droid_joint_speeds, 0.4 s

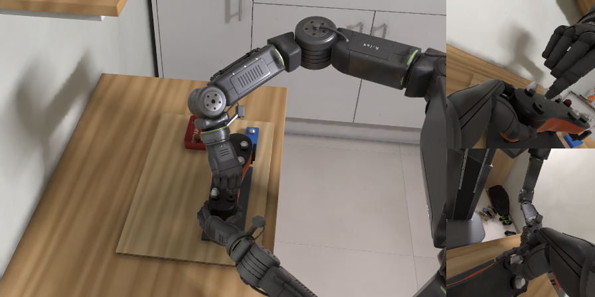R joints 92 27 -102 74 132 -74 -85, 517 -62 174, 0 0 -100, -54 84 0, 6, tips 12 26 104, 13 52 105, 5 38 53, -8 34 48, -18 34 44. L joints 18 14 -33 93 61 -29 41, 532 -58 107, -1 -97 -26, -100 1 0, 59, tips 12 -5 105, 18 -77 106, 4 -76 105, -11 -74 102, -23 -73 92. Torso joints 714. Base. Camera 408 816 1118, 10 -72 -68, -99 -14 0

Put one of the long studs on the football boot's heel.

[-0.05, 0.00, 0.00, 0.00, -0.03, 0.03, -0.02, 1.00, 0.000, 0.000, 0.000, 0.000, 0.000, 0.000, 0.000, 0.000, 0.000, 0.000, 0.000, 0.000, 0.000, 0.000, 0.000, 0.00, 0.00, 0.00, 0.00, 0.00, 0.00, 0.00, 0.45, 0.000, 0.000, 0.000, 0.000, 0.000, 0.000, 0.000, 0.000, 0.000, 0.000, 0.000, 0.000, 0.000, 0.000, 0.000, 0.000, 0.000, 0.000, 0.000]
